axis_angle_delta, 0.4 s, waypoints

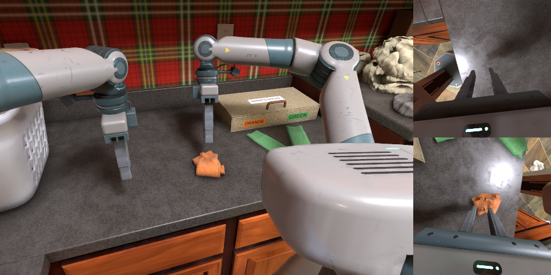R 542 -278 94, -21 14 -97, -78 57 26, 34. L 553 -9 106, -3 1 -100, 91 -41 -3, 40. Base. Camera 65 163 524, 61 -56 -55, -66 -75 2

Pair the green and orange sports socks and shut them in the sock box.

right position: -3.6 4.7 0.7; rotation: -0.15 -0.04 -0.99 34.4
left position: 9.2 -4.8 -0.5; rotation: -0.01 -0.01 1.00 11.2
base: 0.0 0.0 0.0
